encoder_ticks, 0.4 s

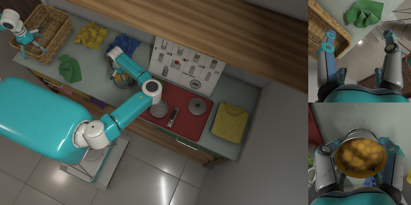R joints 74 42 -73 97 81 -85 25, 459 -144 91, 1 -1 -100, 71 71 0, 103, tips 0 -57 124, 59 0 124, 0 59 124, -57 0 124. L joints 65 77 -36 128 -74 106 -22, 339 298 275, -1 0 -100, 0 -100 0, 126, tips 0 73 123, 73 0 123, 0 -73 123, -73 0 123. Torso joints 450. Base. Camera -44 -583 1330, 31 14 -94, 40 -92 0
2888,2524,1214,3157,2965,1080,2331,103,0,-57,124,59,0,124,0,59,124,-57,0,124,2785,2920,1635,3504,1209,3254,1802,126,0,73,123,73,0,123,0,-73,123,-73,0,123,450,0,0,2048

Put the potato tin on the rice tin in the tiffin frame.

2886,2523,1213,3156,2962,1082,2331,89,0,-52,125,51,-1,124,0,51,125,-49,-1,125,2785,2921,1635,3504,1210,3254,1802,126,0,73,123,73,0,123,0,-73,123,-73,0,123,450,0,0,2048
